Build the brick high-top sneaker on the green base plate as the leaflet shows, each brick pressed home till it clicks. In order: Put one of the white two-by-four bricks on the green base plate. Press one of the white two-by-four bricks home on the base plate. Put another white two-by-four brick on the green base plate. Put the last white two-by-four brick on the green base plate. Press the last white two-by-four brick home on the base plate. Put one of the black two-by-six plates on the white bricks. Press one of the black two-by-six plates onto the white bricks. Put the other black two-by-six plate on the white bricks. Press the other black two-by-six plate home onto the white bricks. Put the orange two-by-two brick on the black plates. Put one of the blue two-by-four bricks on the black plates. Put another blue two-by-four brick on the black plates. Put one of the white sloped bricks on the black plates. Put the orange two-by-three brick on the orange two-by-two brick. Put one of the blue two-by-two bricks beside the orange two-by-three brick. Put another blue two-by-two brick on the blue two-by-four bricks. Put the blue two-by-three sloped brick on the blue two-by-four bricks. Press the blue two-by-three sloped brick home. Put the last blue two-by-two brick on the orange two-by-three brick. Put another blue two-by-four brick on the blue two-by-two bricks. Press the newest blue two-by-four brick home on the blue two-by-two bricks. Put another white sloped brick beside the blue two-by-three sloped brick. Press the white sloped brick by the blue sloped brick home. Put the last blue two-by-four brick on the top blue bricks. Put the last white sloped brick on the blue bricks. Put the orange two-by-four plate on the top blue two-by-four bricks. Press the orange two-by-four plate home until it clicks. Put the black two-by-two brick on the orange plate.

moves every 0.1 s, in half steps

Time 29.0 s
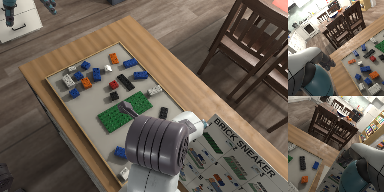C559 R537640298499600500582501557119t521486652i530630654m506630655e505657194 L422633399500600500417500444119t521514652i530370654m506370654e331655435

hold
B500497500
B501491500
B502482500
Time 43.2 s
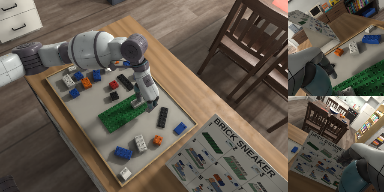C559 R554623246499600500582501557119t521486652i530630654m506630655e505648154 L525699357501600499437502577022t522471654i522413655m509445592e408685395

L500474517t503507501
L504466527t500503500m500500501
L504476519t498498499
hold
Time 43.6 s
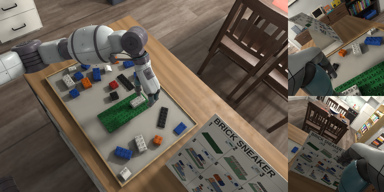C559 R553623246499600500582501557119t521486652i530630654m506630655e505648154 L525694361502600497436503577028t523476654i522411655m509445593e408683396

Lt498497499
hold
L498500499500498500500e494494505
L498498489500490500500
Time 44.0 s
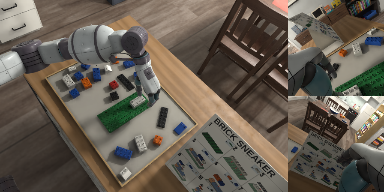C559 R554623246499600500582501557119t521486652i530630654m506630655e505648154 L525694361502600497436503577025t522474653i522411655m509445593e408682396

L497494476500478500500
L496492453500460500500
L495492436500442500500
L493494422501432498500
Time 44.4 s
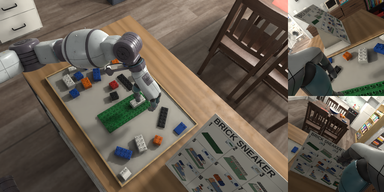C559 R554623246499600500582501557119t521486652i530630654m506630655e505648154 L524693352502600498417503556025t522474653i522411655m509445593e404684398

L492498417501428498500
L492506412501426498500
L492514412500426500500
L494520416501428498500
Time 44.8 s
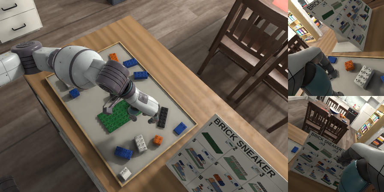C559 R553623246499600500582501557119t521486652i530630654m506630655e505648154 L522694334503600500400503505025t522474653i523411655m509445593e407686395

L494522423501434498500
L495520441501450498500
L497514462502466501500
L498510482502482501500
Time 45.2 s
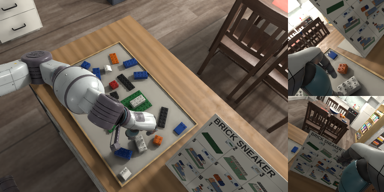C559 R554623246499600500582501557119t521486652i530630654m506630655e505648154 L522698322504600501406504467025t522474653i523411655m509445593e417689387

L500504493502494501500
hold
hold
L502518487e502502497
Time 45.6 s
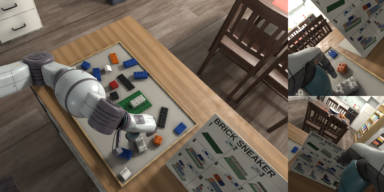C559 R554623246499600500582501557119t521486652i530630654m506630655e505648154 L521698321504600501406504465025t522474653i523411655m509445593e418689386

L504532476500502500500t500498500i500501500
L504536481t500495500i500505500
L502528494t500495500
L500516500t500495500i500505500
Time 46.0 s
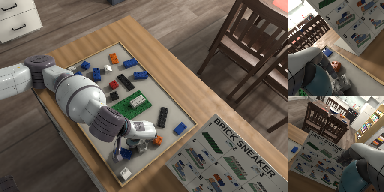C559 R554623246499600500582501557119t521486652i530630654m506630655e505648154 L522704317504600501406504466019t522470653i523415655m509445593e418691384

Lt500495500i501505500
Lt500495500i501505500
Lt499500500i500501500
Lt500491498i501509498m500500498
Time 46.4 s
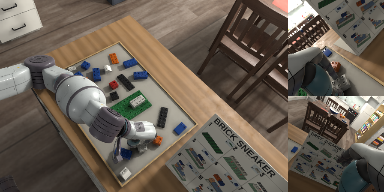C559 R554623246499600500582501557119t521486652i530630654m506630655e505648154 L522704317504600502406504466015t522467654i523418655m509445593e418692384

Lt501482495i502518495m500501496
L498504503t503474492i504525492
L498492503m500500496
L497480505499502502500t503474492i504525492m500500496
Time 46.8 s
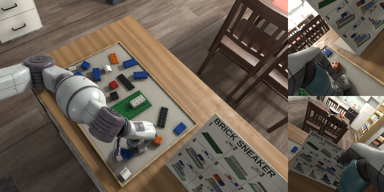C559 R554623246499600500582501557119t521486652i530630654m506630655e505648154 L522704317504600501406504466012t521465653i523419655m509446589e418691384

L495476511500510500500m500500496
L491480523500522500500m500500496
L482480541500542500500
L472474558499558502500m500500496e430482563
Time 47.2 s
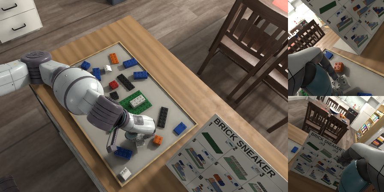C559 R554623246499600500582501557119t521486652i530630654m506630655e505648154 L520699322503600501402504482012t521465653i523419655m509446584e413689389

L465474573497570501500
L463476579497576501500m500500496
L462484581497578501500
L465490580497578501500m500499498
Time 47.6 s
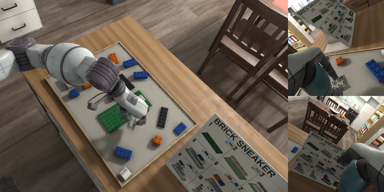C559 R553623246499600500582501557119t521486652i530630654m506630655e505648154 L512695338503600500406503535012t521465653i523419655m509446580e397686401

L466498574497574501500
L471502567497568501500
L478506550497552501500
L485510533499532502500
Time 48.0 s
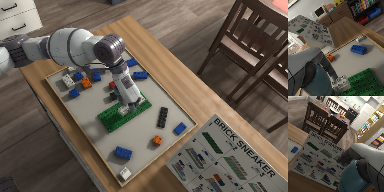C559 R554623246499600500582501557119t521486652i530630654m506630655e505648154 L506695351504600498433504574012t521465653i523420655m509445579e392686404

L493524517501516503500
L500538507
L503538502
L503528502
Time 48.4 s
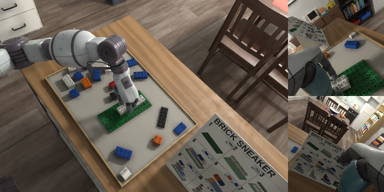C559 R554623246499600500582501557119t521486652i530630654m506630655e505648154 L505701353502600498439503579012t521465653i523420655m509445579e391689404

L502514501
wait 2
Lt504474492m500499500
hold
L500500500t504473491i504526491
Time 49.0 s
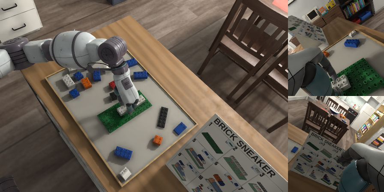C559 R554623246499600500582501557119t521486652i530630654m506630655e505648154 L506702354502600498439503579013t521465653i523420655m509444579e391690404

L500496500
L502496501500496500500e499492504
L502496501500494500500e497492505
L502502501
